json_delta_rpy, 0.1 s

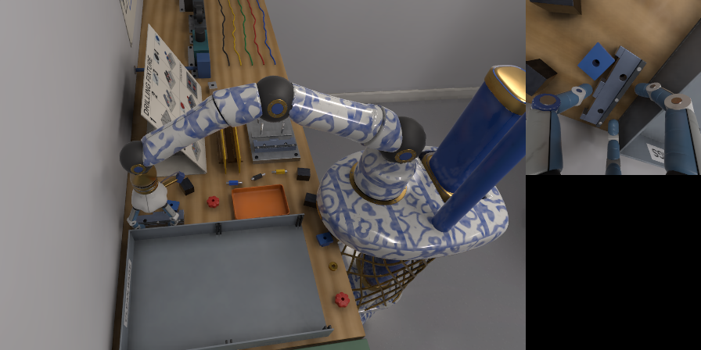R 674 -14 31, -1 3 -100, 1 100 3, 71, tips 0 -43 147, 38 22 147, -38 22 147. Base. Camera 534 523 910, -16 -59 -79, -98 17 7

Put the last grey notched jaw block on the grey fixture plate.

{"arm": {"position": {"x": 0.6, "y": 0.1, "z": -5.3}, "rotation": {"roll": 0.6, "pitch": -0.1, "yaw": 0.1}}}
